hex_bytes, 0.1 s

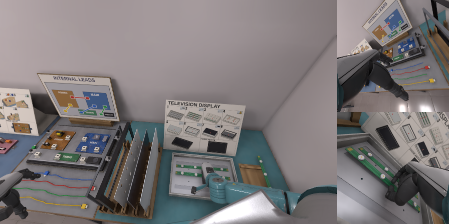R 181 741 277, 1 100 7, 11 -7 99, 3, tips 18 33 107, 19 58 109, 6 44 67. L -448 505 132, 0 100 0, 35 0 -94, 96, tips 15 12 123, 21 -106 124, 4 -106 125. Base. Head -20 45. Camera 751, 0 70 71, 100 0 0

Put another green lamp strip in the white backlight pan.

8017FE827800800800FFF800800800800800800800800800800800800800800800000800800800800800800800800800800800800800800
